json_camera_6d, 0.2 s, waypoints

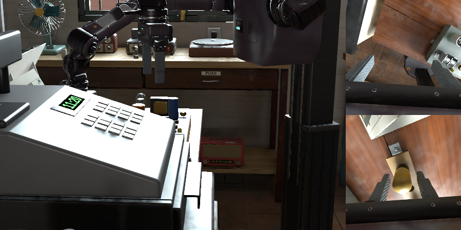R -300 41 1819, 1 97 25, -95 -7 32, 50. L -47 -99 1343, 0 97 25, -28 -24 93, 110. Base. Camera 561, 0 -97 -26
{"right": {"position": [-0.300, 0.041, 1.819], "rotation": [-0.327, 0.243, -0.914, -0.945, -0.072, 0.319], "gripper": 0.050}, "left": {"position": [-0.047, -0.099, 1.343], "rotation": [-0.961, 0.075, -0.267, -0.277, -0.243, 0.930], "gripper": 0.110}, "base": [0.000, 0.000, 0.000]}

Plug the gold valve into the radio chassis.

{"right": {"position": [-0.300, 0.045, 1.820], "rotation": [-0.327, 0.239, -0.914, -0.945, -0.077, 0.318], "gripper": 0.050}, "left": {"position": [-0.046, -0.099, 1.342], "rotation": [-0.961, 0.075, -0.267, -0.277, -0.242, 0.930], "gripper": 0.110}, "base": [0.000, 0.000, 0.000]}
